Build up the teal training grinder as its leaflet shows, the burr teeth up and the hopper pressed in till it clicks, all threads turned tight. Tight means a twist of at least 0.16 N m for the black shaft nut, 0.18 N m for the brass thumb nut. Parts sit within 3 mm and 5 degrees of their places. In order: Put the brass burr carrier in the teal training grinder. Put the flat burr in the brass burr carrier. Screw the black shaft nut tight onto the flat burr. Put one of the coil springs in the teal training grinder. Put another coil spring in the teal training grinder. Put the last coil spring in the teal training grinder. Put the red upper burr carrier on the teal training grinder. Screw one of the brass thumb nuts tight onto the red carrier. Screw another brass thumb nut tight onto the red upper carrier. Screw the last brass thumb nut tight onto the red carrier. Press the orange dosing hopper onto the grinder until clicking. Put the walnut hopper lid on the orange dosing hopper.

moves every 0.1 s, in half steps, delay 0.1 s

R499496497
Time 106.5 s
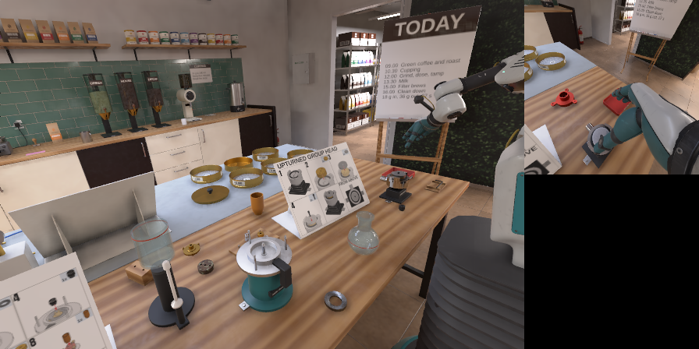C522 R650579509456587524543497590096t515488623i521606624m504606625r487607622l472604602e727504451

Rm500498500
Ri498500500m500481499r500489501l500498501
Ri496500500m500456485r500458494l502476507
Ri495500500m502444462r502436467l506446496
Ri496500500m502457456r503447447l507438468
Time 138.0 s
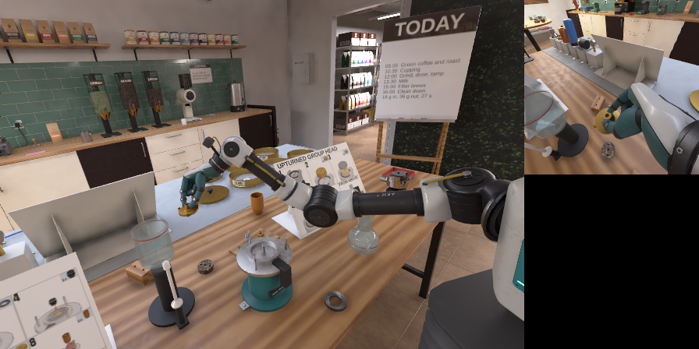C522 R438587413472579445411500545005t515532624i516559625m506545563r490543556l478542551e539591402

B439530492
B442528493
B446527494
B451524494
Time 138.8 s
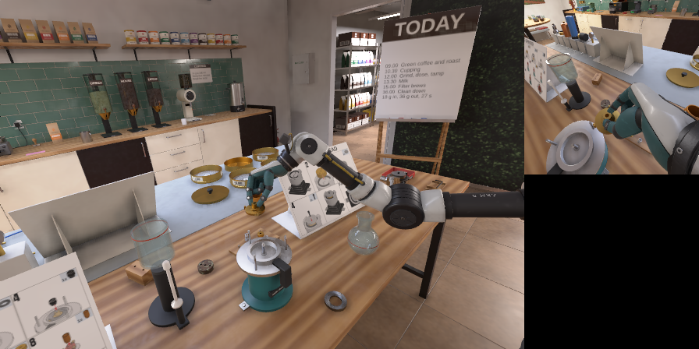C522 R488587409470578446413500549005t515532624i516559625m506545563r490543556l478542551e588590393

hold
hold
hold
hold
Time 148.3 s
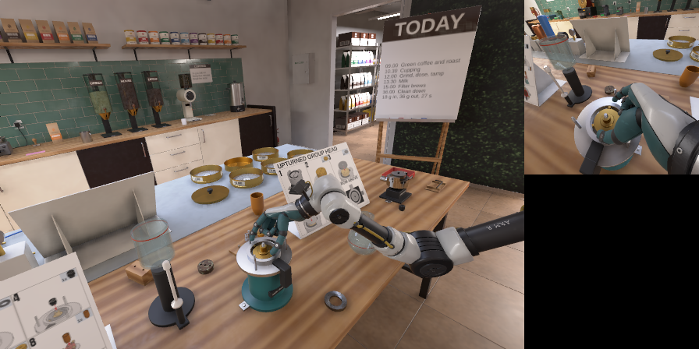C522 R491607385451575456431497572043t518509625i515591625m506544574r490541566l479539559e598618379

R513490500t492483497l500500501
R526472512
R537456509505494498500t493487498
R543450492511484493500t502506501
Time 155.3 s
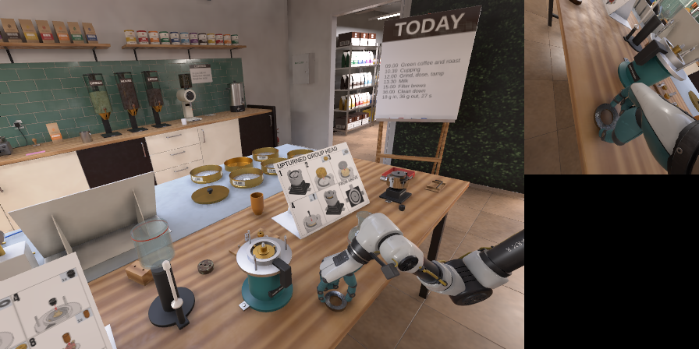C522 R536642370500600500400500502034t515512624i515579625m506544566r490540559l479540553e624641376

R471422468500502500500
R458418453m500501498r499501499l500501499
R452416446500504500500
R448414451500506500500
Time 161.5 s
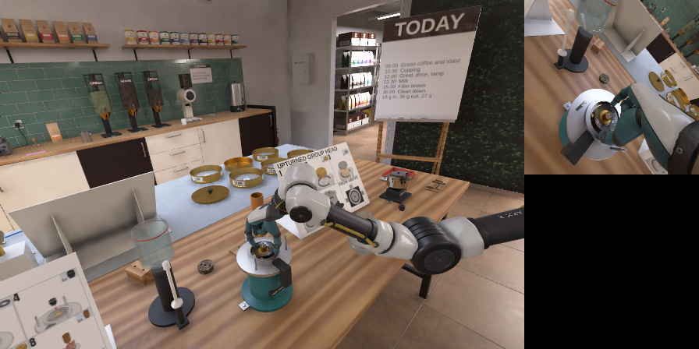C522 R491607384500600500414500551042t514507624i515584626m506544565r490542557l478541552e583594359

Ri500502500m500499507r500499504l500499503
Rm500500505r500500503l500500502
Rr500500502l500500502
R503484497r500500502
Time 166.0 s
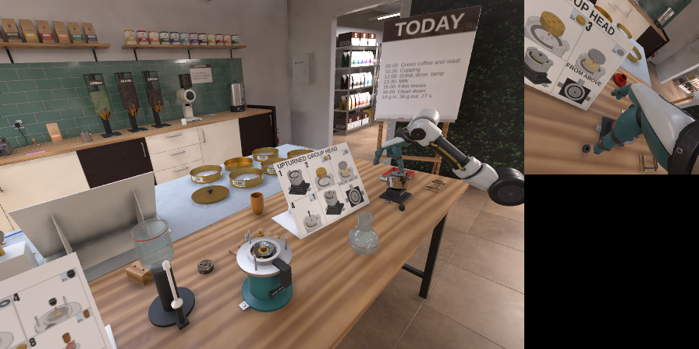C522 R620596484500600501455499589096t515488623i524606624m506607625r490541566l479539559e682595421

hold
hold
hold
hold
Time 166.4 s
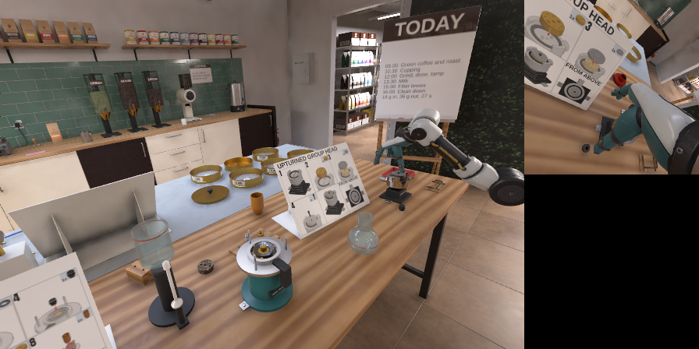C522 R621596484500600501455499589096t515488623i524606624m506607625r490541566l479539559e682595421

R512516491500502500500t500506501i500493501m500492500
R521540482500504500500t500511501i500488501m500488500
R531564473501508498500t500515501i500487501m500488500
R540572468501512498500t500513500i500489500m500488500
R548578467500516500500t500512500i500489500m500488500
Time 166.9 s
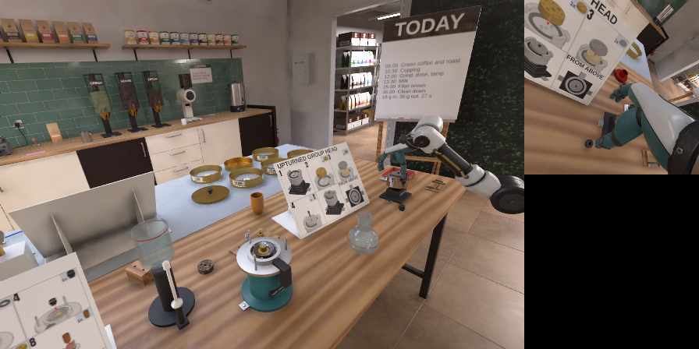C522 R624604482500600502457498590082t515498624i524594626m506596625r490541566l479539559e685604420

R553574471500520500500t500513500i500489500m500488500
R554566488498522499500t500514500i500489500m500488500
R548556503496520499500t500512500i500489500m500488500
R533544508497514501500t500510500i500488500m500488500
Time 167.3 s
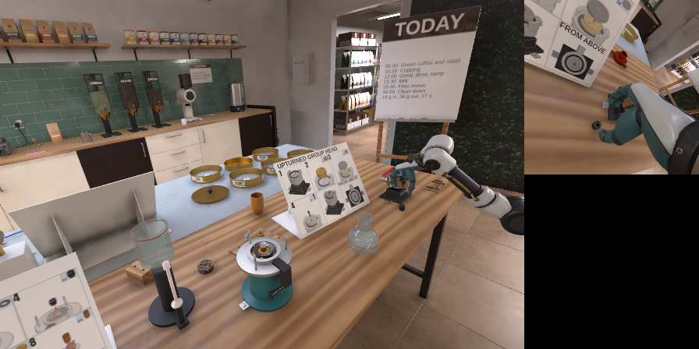C522 R636621477500600501471499596049t515516624i524580626m506580625r490541566l479539559e697622417

R516532504t500502500i500497500m500498500
R504518499500502500500t501513497i499492498m500494498r500500498l500500499
R501510498t500502499i500497499m500498499r500500501l500500501
R501502498t501513497i499491498m500491498r500500499l500500499
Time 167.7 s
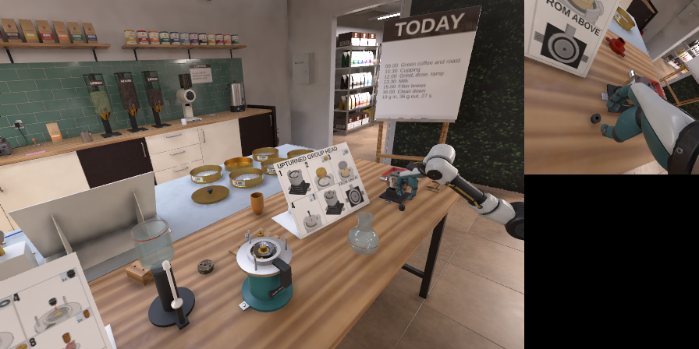C522 R639628478500600500476500597035t515523624i523572625m506573625r490541565l479539559e700625417

R503500499t499496501i501501501m500499501r500500501l500500501
Rt500506499i500498500m500498500r500500499l500500499
Rt499494502i501504501m500503502r500500501l500500501
hold
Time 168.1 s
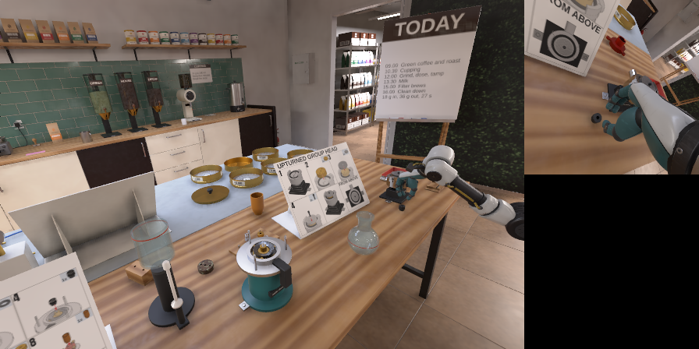C522 R639629478500600500476500597023t516530623i524567625m506568624r490540565l479539559e700625417

hold
R497514497
R494532498500502500500
R494546498t500499500
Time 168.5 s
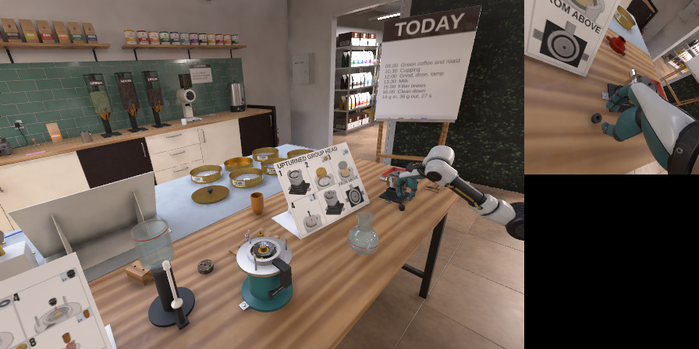C522 R638631478500600500476500597029t515525624i524569625m506569626r490541566l479539560e701626416

R496542499
R499534497
R501524496500500500500
R501510498
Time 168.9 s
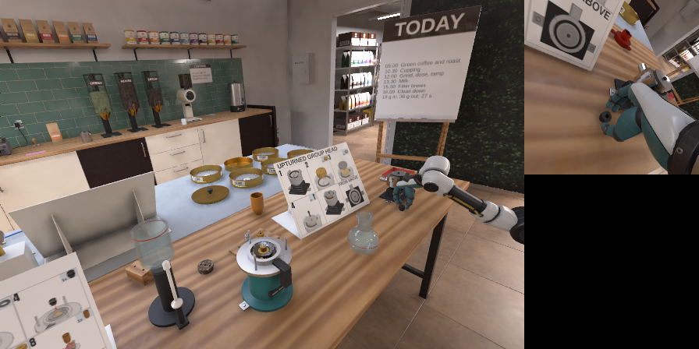C522 R637639478500600500477500597030t515525624i524569625m506569626r490541566l479539560e702629415

R501504498
hold
hold
hold
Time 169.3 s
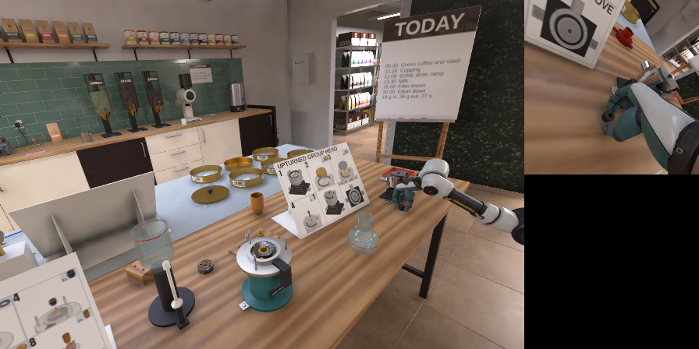C522 R637641478500600500477500597030t515524624i524570625m506569626r490541566l479539560e703629414

Rt500505500i500496500m500494500
hold
Rt500505500i500496500m500494500
Rt500504500i500496500m500494499
Rt500504500i500496500m500494500
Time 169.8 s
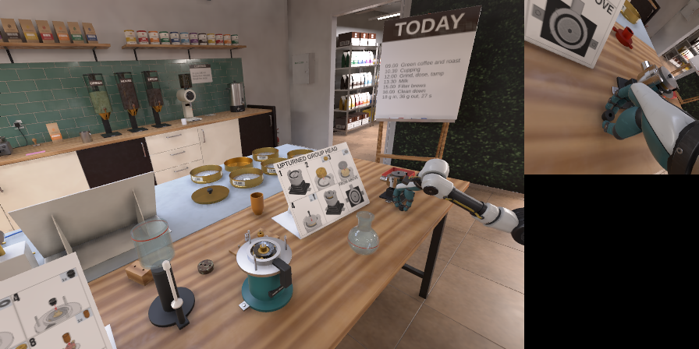C522 R637641478500600500477500597020t515529624i524565625m506563626r490541566l479539560e703629414

Rt500499500i500496500m500497500
Rt500501500i499500500m500499500
Rt501506498i499499499m500498498r500500499l500500499
Rt501512497i499498499m500496498r500500497l501500497
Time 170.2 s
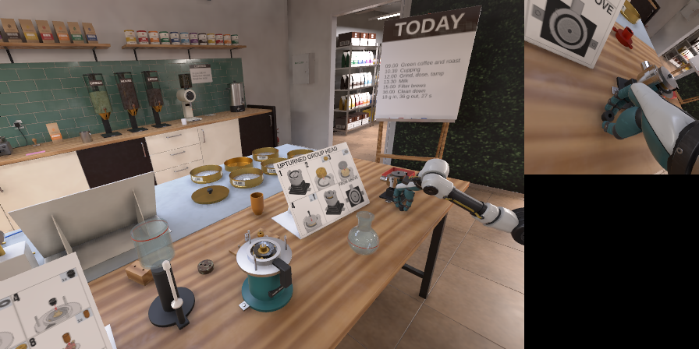C522 R637641478500600500477500597019t515528625i524563625m506561626r490541566l479539560e703629414

Rt501513496i499495498m500495497
R501484496r500500497
R504464495m500494497r500500497l501500497
R514460490500496500500t500508498i500495499m500495498
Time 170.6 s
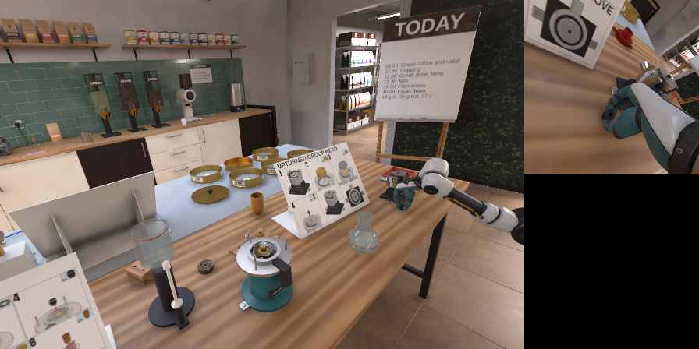C522 R638639478500600500477500597016t515531624i523564625m506561625r490540562l479539556e702629415

R533478485500492500500t500507499i500496500m500496499r500500497
R538496484500490500500r500500497l500500498
R522500491t500507498i499497499
Rr500501497l500501498
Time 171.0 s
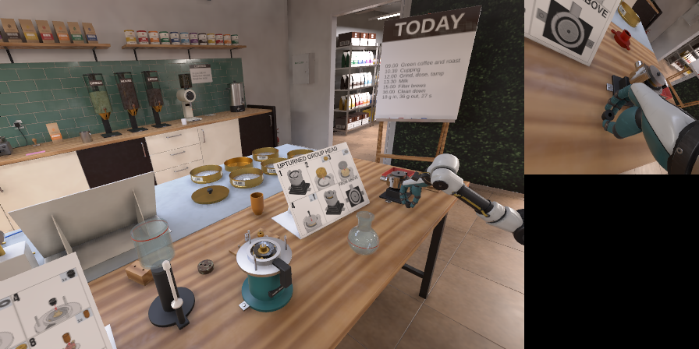C522 R643637476500600500472500596016t515531625i524563626m506561625r490540559l479539554e706631415

R501496498
hold
hold
R501488498r499501499l500501499
R501478498e500480500
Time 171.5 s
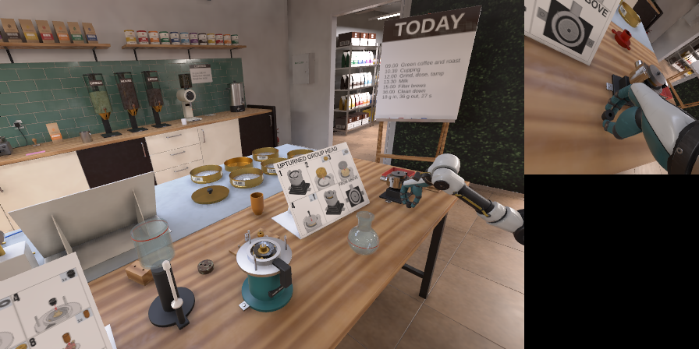C522 R643637476500600500471500596017t515531624i524564625m506561625r491541557l479540552e707632416

R501464498e501462496
R501452496e504448495
R503450497e504446495
R501442498502500501500e501442498
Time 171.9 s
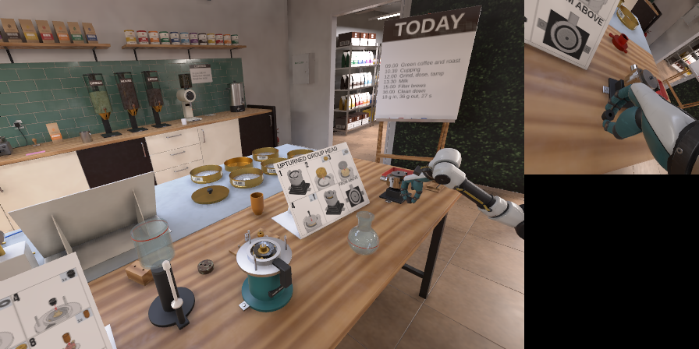C522 R643630476500600500472500596017t515531624i524564625m506561625r490542557l479541551e707625415

R501444498e501444498
R499452497e501446496
R501456496e503448497
R501454496e503448497
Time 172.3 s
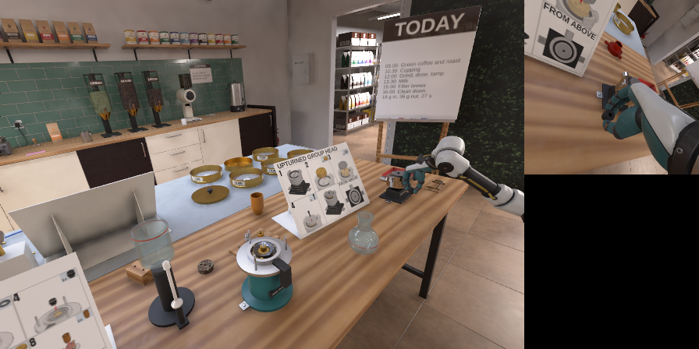C522 R643620476500600500472499596017t515531624i524564625m506561625r490542557l479541551e707614414

R501452496e503448499
R501452498e503448499
R501456498e504450499
R501456498e503450499
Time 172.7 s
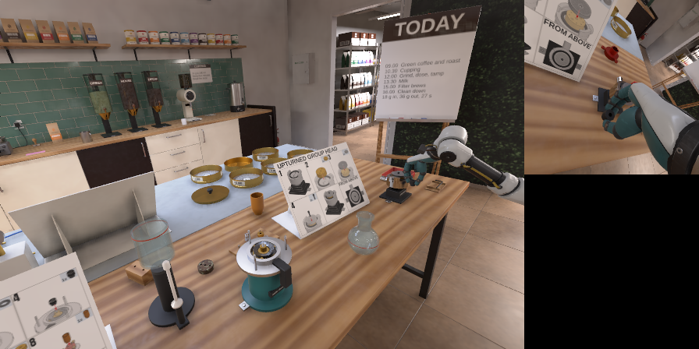C522 R643610476500600500472500596017t515531624i524564625m506561625r490542557l479541551e708603413

R501454496e503450499
R501456496e504452499
R501456498e504450499
R501454498e502448501
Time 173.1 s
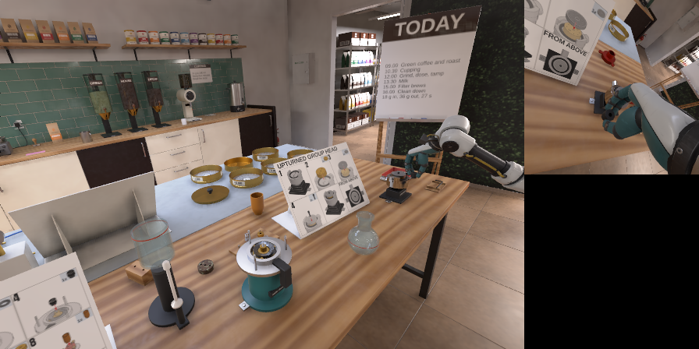C522 R643602476500600500472500596017t515531624i524564625m506561625r490542557l479541551e708593413

R501452498e502448501
R503454497e502450501
R503454497e502450501
R501456496e502450501
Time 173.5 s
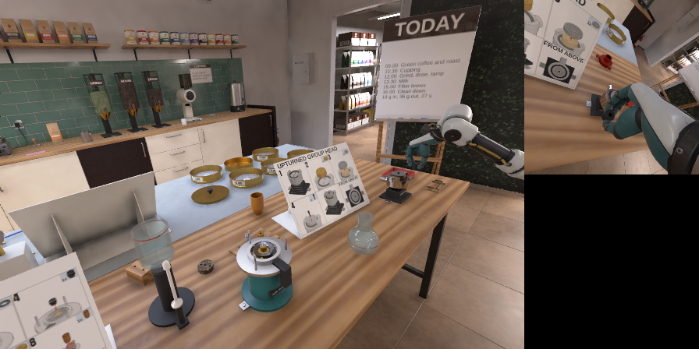C522 R643593476500600500472500596017t515531624i524564625m506561625r490542557l479541551e709583412

R501460496498500499500e503452499
R501468498e504458499
R501480498e504474501
hold
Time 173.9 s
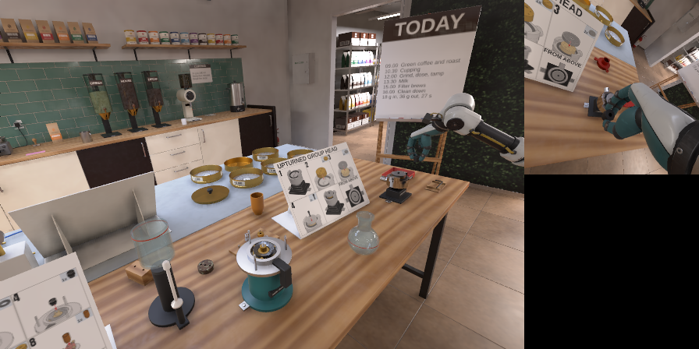C522 R643585476500600499472501596017t515531624i524564625m506561625r490542557l479541551e709572412

hold
hold
hold
hold
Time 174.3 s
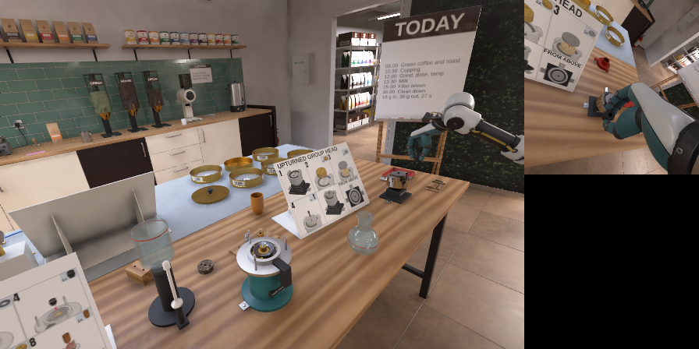C522 R643585476500600499472501596017t515531624i524564625m506561625r490542557l479541551e709572412

hold
B501499503
B505496509
B510491518
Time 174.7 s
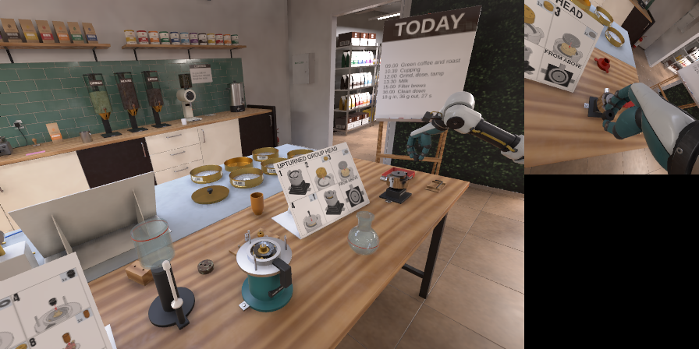C522 R642585475500600500471500596017t515531624i524564625m506561625r490542557l479541551e709572412

B515486529
B520482538
B525478547
B529475554
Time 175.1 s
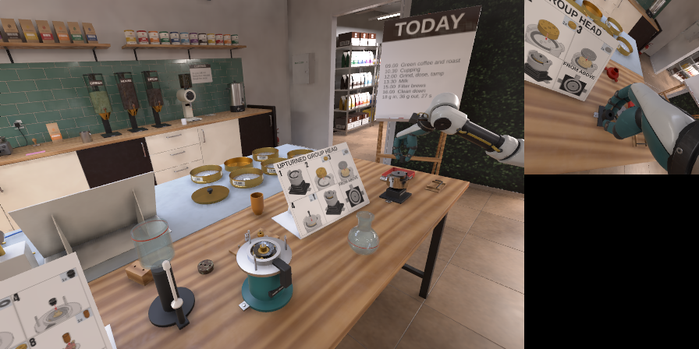C522 R622585474500600499461501592017t515531624i524564625m506561625r490542557l479541551e695572417

B533471563
B537469569
B540467574
B543465578
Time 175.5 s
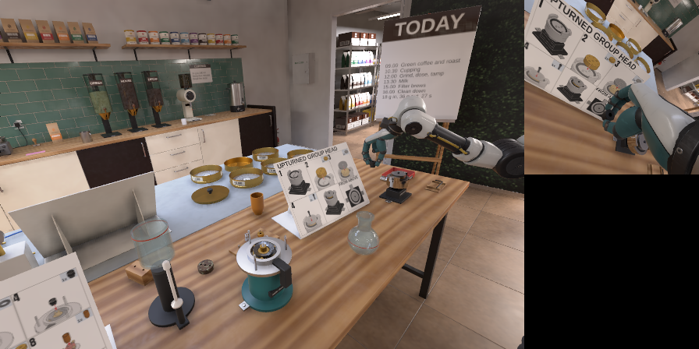C522 R592584465500600499446500584017t515531624i524564625m506561625r490542557l479541551e676572421

B545464582
B545463583
B546463584
B546462585
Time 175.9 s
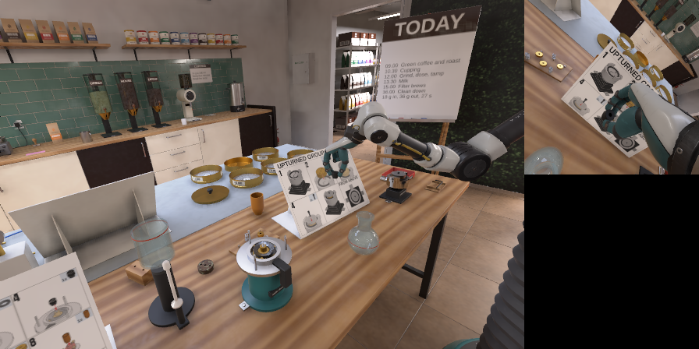C522 R551585445500600500428501569017t515531624i524564625m506561625r490542557l479541551e645572422

B545464583
B544464581
B542466577
R503496499 B538468571
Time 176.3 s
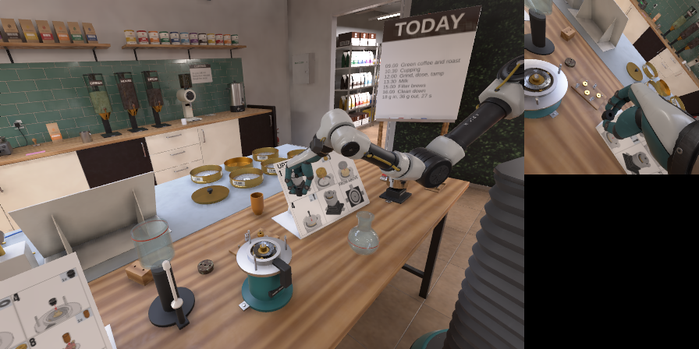C522 R516585415501600500413501550017t515531624i524564625m506561625r490542557l479541551e612572415

B536470566
B532473558
B528477552
Rm500495498r500501500 B523480544
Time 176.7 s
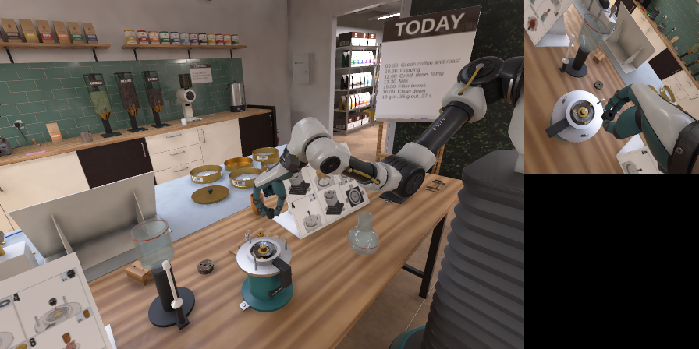C522 R495585387501600500406501533017t515531624i524564625m506561625r490542557l479541551e588572405

B518484535
B512488525
B508493516
hold
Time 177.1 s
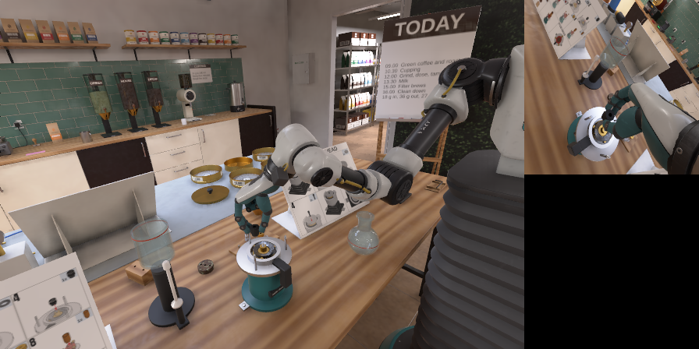C522 R487585372501600500403501524016t515531624i524563625m506561625r490543557l479541551e577572397

hold
hold
Ri500497499r500501499l500501500
Rt500508498m499495497
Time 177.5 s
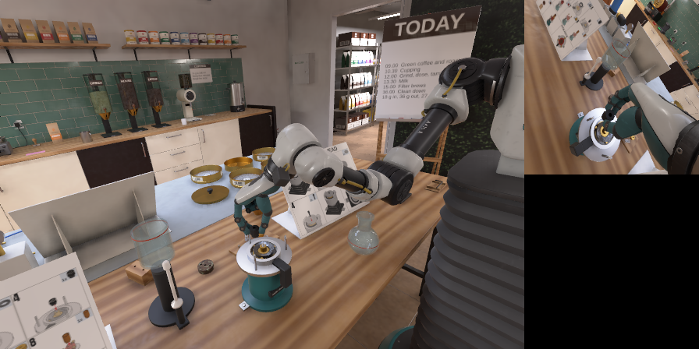C522 R487584371500600500403500523016t515531624i524563625m506561625r490543557l478541551e575572396

hold
hold
hold
hold
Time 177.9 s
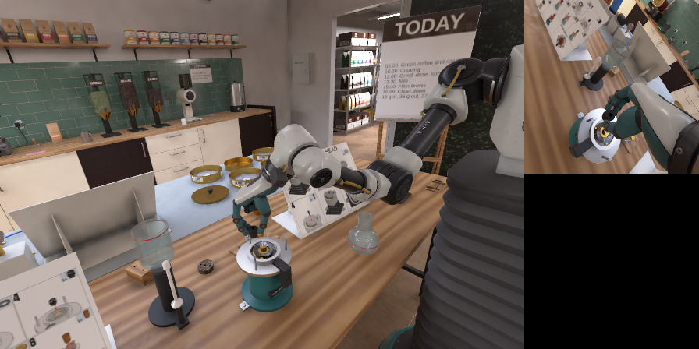C522 R486585371501600500403501523016t515531624i524563625m505560624r490543556l478542551e575572396

hold
R505498504500498500500
R511508521500490500500
R518520545500480500500
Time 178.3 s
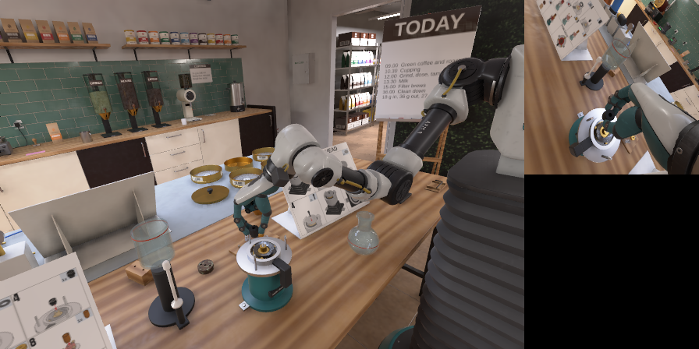C522 R487585372501600500402501521016t515531624i524563625m505560624r490543556l478542551e576573398

R523532560499472502500
R524536562499470502500
R519538541500480500500
R510532514500492500500
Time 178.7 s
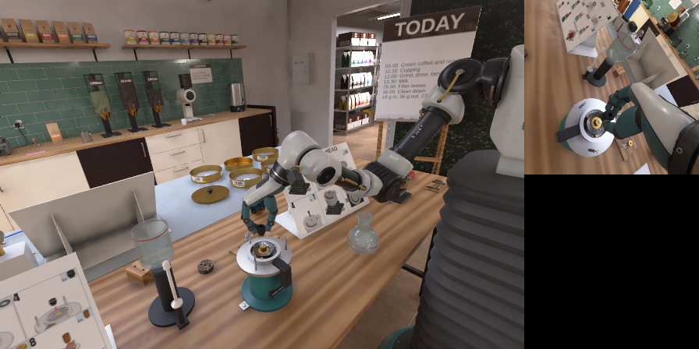C522 R491592383500600500400500504016t515531624i524563625m505560624r490543556l478542551e578580413

R503524497
R503512497
R503504499
hold
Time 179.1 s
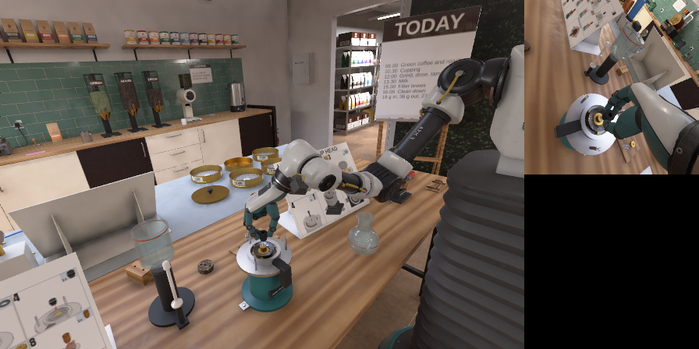C522 R491597383500600500400500502016t515531624i524563625m505560624r490543556l478542551e581582417

hold
R502496501i499496499m500496499
hold
hold
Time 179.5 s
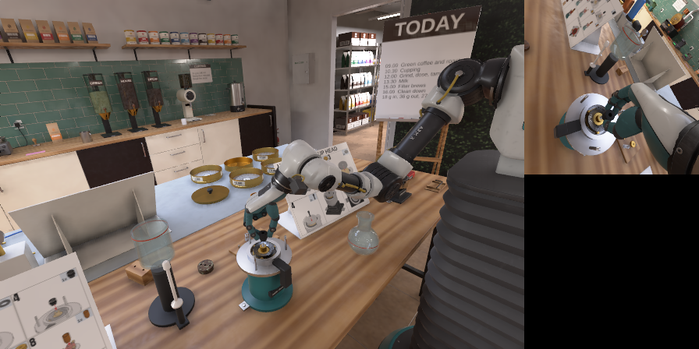C522 R491597384500600500400500502016t515531624i524563625m505560625r490543556l478542551e581582417

hold
R503498499t500507499i500497500m500497499
R502504501
R502508501
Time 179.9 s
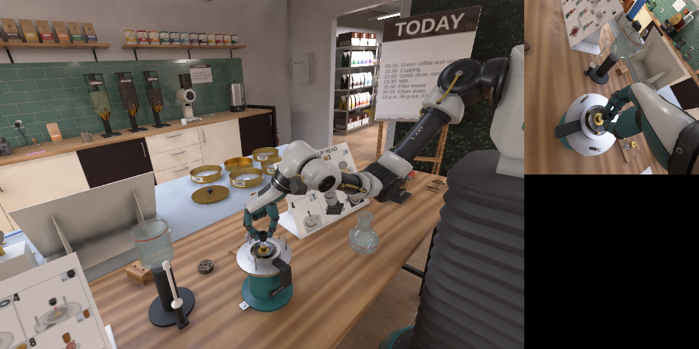C522 R491598383500600500400500502016t515531624i524563625m505560625r490543556l478542551e581582417

R502508501
R503506499
R503508499
R504508499
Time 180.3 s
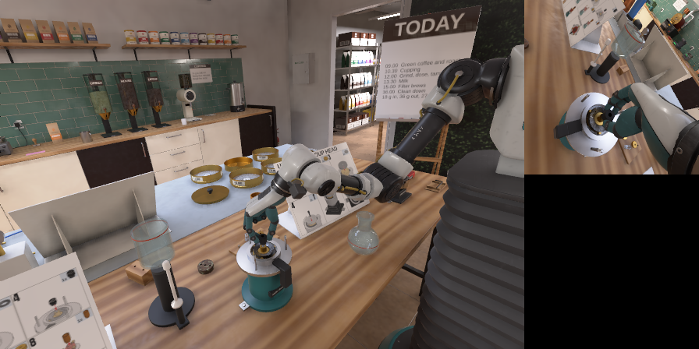C522 R491600384500600500400500502016t515531625i524563626m505561625r490543556l478542551e582583417

R504508499
R503506499
hold
R503496499t500508497i499496498m501496498
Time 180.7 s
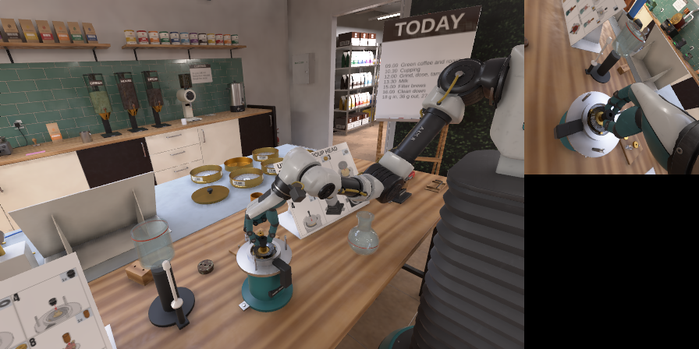C522 R491602384500600500400500502016t514531625i524563626m505561625r490543556l478542551e582583417

hold
Rm500495498
Rt501508498
hold
hold
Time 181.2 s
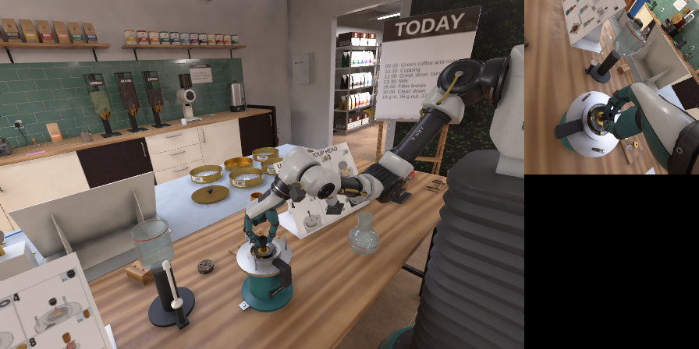C522 R491602384500600500400500502016t514531624i524563625m506560625r490543556l478542551e582583417

R504496499t501506499i499497500m500497499
R505496498t500502500i500499500m500499500
R504496484t500498500i500501500m500501500
R505496468t500496500i500503500m500503500
R522496463
R537496473i500501500
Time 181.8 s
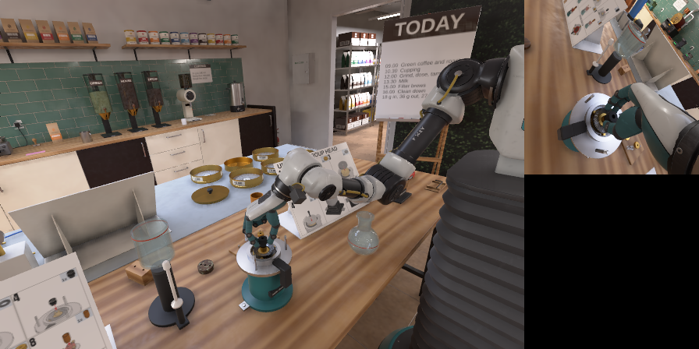C522 R491601380500600500400500503022t514529624i524565625m505566626r490543556l478542551e582583415

R533498508m500496498
R518498543m500493497
R510500565m499488496
R503500573m497482495
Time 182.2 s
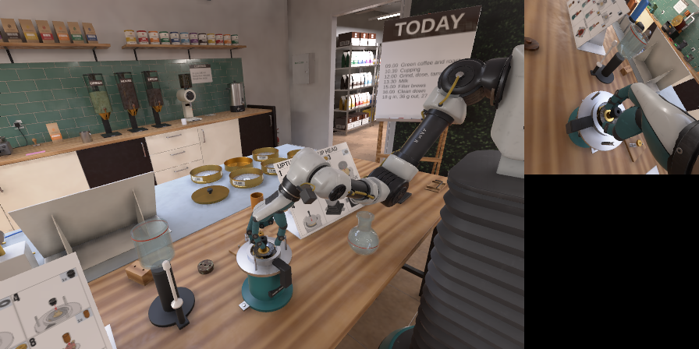C522 R495601381499600499400499501030t514527624i524565625m509579628r490543556l478542551e585585416

R474500554m497477494
R445500527i495487498m499488496
R452494480i498492498m500504501r500499501l500500501
R478496449i499499500m501509503r500498503l500498503
